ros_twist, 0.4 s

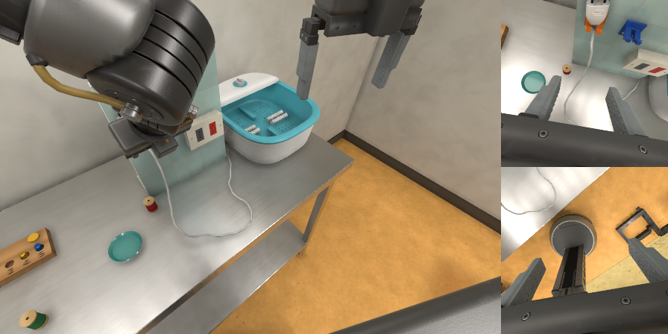R 398 -227 455, 0 0 -100, 0 -100 0, 110. L 502 77 318, 56 27 -79, 43 -90 0, 60. Camera 126 -20 629, 65 -17 -75, -25 -97 0

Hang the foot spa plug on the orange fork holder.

finished: true
